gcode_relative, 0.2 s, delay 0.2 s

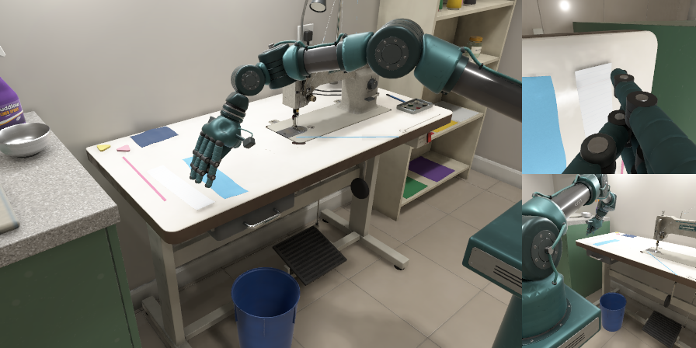R 667 520 838, -1 53 -85, -2 85 53, 0, tips 0 19 143, 35 10 156, 12 24 158, -12 25 158, -35 10 156. Camera -145 982 1365, 68 -53 -50, -62 -79 0

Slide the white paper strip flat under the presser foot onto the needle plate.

G91 G1 X6.2 Y-3.2 Z-21.0 A1.0 B0.2 C0.4 S0.0
M100 (index) 0.0 -1.4 -0.2
M100 (middle) 0.0 1.5 0.2
M100 (ring) 0.0 -2.5 -0.3
